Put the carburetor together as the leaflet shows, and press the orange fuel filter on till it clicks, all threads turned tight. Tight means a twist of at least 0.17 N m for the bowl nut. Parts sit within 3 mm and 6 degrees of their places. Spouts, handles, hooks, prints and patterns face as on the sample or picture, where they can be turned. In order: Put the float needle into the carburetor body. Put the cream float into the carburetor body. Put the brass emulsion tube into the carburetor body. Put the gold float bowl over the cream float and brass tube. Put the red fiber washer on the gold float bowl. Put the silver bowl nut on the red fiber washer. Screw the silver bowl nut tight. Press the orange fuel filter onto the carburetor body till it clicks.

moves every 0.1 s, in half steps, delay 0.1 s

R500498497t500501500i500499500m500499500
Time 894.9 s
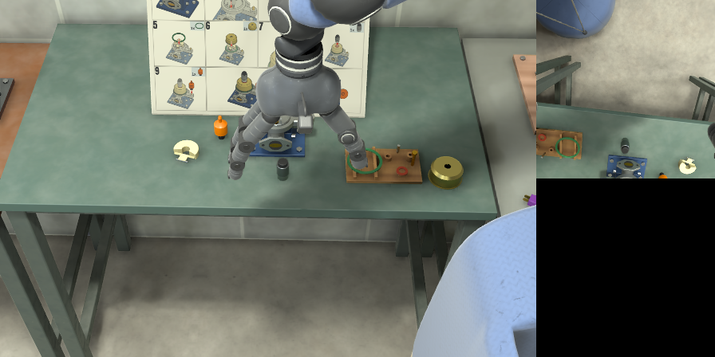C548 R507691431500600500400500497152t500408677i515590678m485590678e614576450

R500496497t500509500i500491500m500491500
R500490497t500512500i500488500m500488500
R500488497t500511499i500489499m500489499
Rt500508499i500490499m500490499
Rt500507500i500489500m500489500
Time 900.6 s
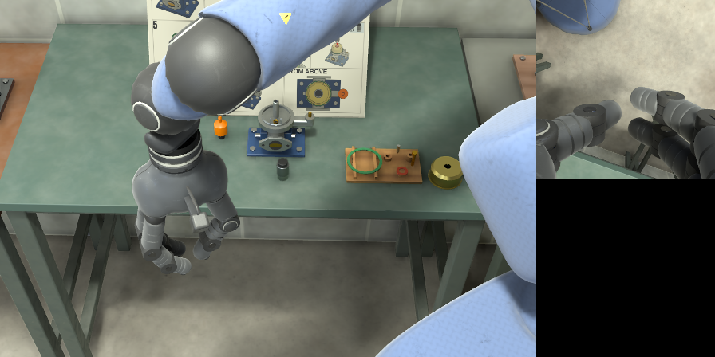C548 R473689391499600498406498467006t500485676i515514678m485514678e570585445

R570500597495492503500e607516566
R569498596495490503500
R570498595497490502500
R570498595497492502500
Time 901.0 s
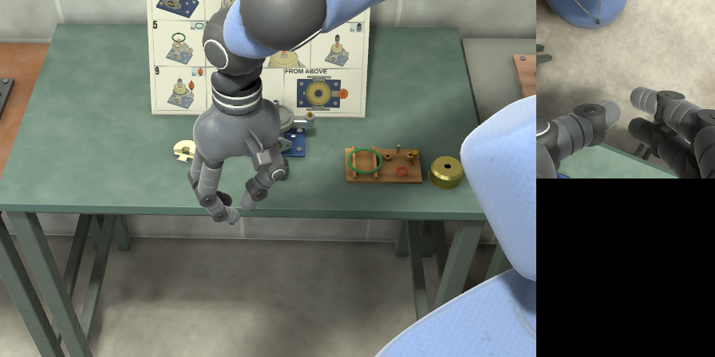C548 R488689412495600493408493461006t500485676i515514678m485514678e593588460

R569500596496492501500e601516534
R567500597496490501500e597514526
R566500595497490502500e596516520
R568500594497492502500e593518520
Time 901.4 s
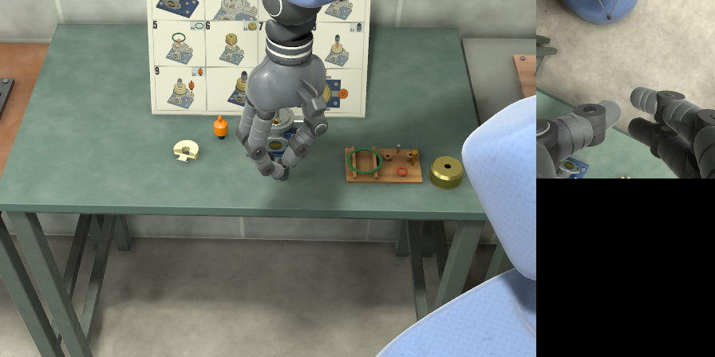C548 R503689433494599489411490455006t500485676i515514678m485514678e615592468

R570500595496492501500e588518516
R569500596497492500500e581516511
R569502596498490501500e575518505
R569500596497490502500e571516503
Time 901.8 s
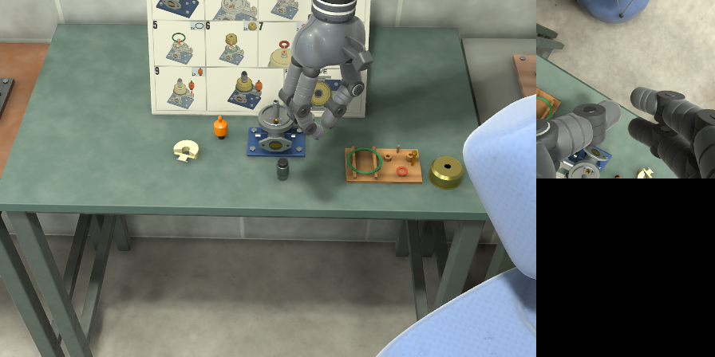C548 R519690456492599485415486450006t500485676i515514678m485514678e638597472

R569500596496492501500e565502491
R567500597496492501500e552482473
R568502594497490500500e541484475
R568500594497490500500e535494487
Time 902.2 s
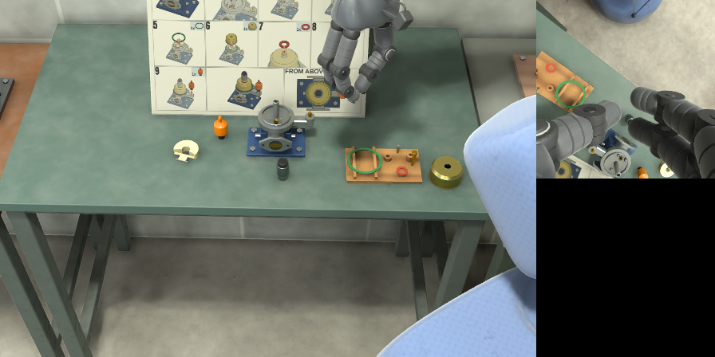C548 R534691476492598480419482445006t500485676i515514678m485514678e651596468

R566502595497492500500e526502496
R565502594497492500500e519502496
R557502582497492500500e510500497
R548500567497494500500e502500499
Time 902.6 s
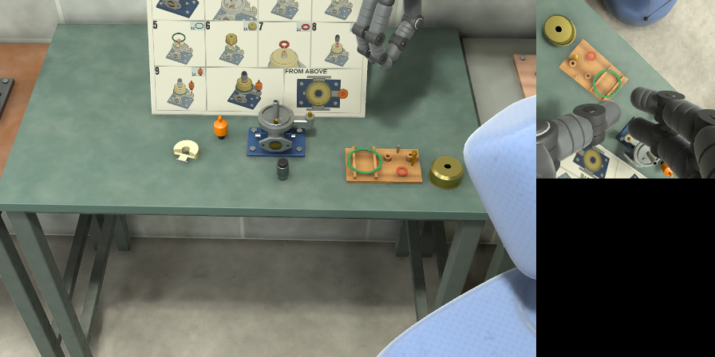C548 R549692496492597476423478440006t500485676i515514678m485514678e656596467

R532500548500496500500e496498501
R522500531502496499500
R509498513
hold
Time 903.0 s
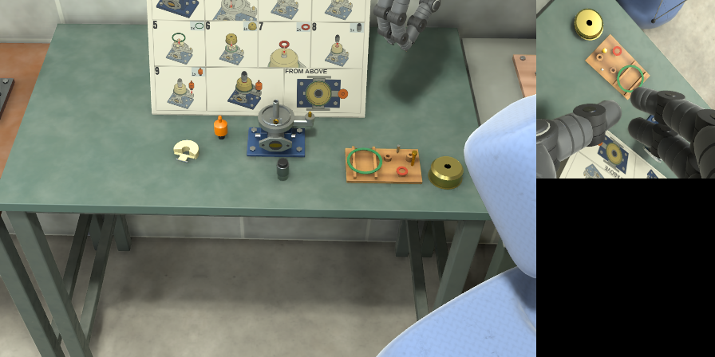C548 R556692506492596474425477438006t500485676i515514678m485514678e656596467

hold
hold
hold
hold
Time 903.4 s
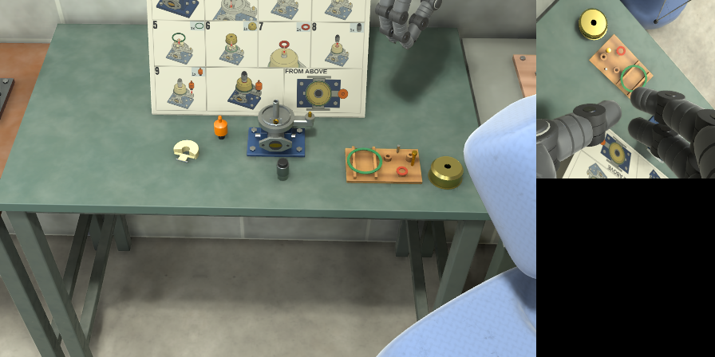C548 R556692506492596475425478438006t500485676i515514678m485514678e655596467

R497496495
R495496496
hold
hold
hold
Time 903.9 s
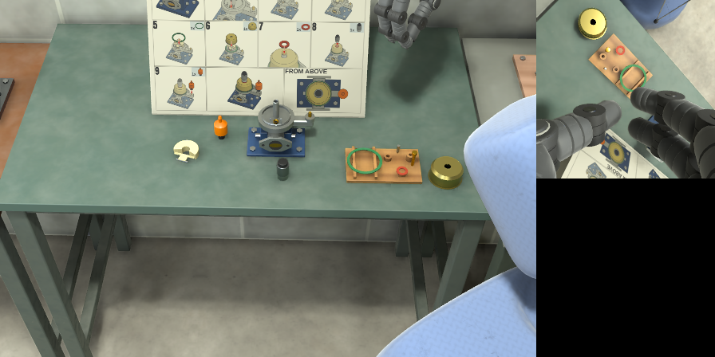C548 R555692506492596475425478438006t500485676i515514678m485514678e655595467

R501522492
R505550487
R513580483500502500500
R515600480e533558535
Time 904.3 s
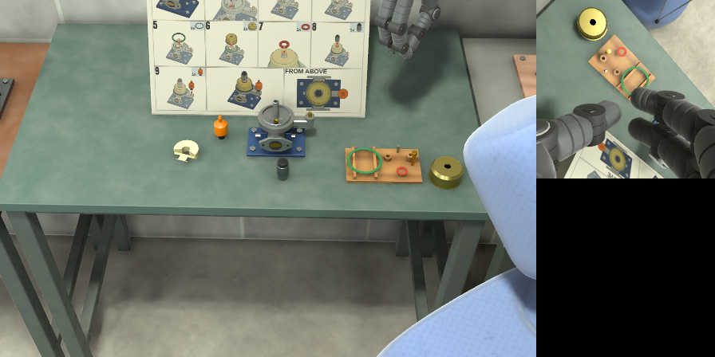C548 R556702504493596475424478438006t500485676i515514678m485514678e658601470

R515612477498502501500e531564537
R512616476e526566536
R512616479e521566536
R508610484e513564535
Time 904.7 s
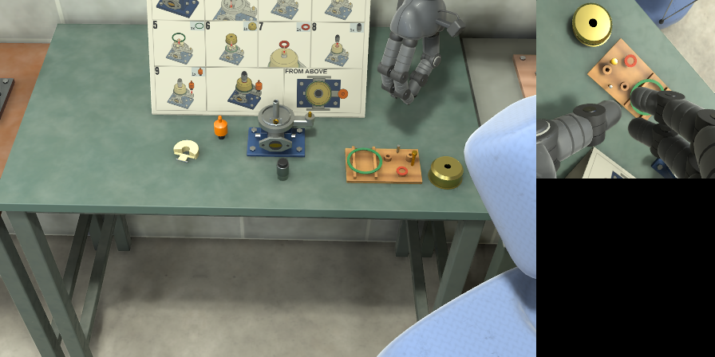C548 R559723501492596474424477439006t500485676i515514678m485514678e663610476

R506594491e508556531
R503576493e503546525
R499548496
R498530497
